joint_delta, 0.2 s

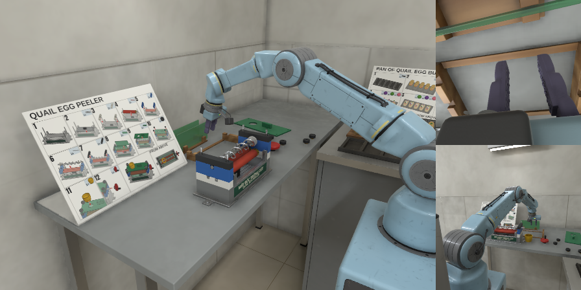R joints 13 60 -2 52 -9 62 -35, 776 -160 73, 26 0 -96, 3 -100 0, 30. Torso joints 585. Base. Camera 109 756 474, 52 -77 -38, -83 -56 0

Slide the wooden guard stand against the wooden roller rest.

R506549498420490538486500
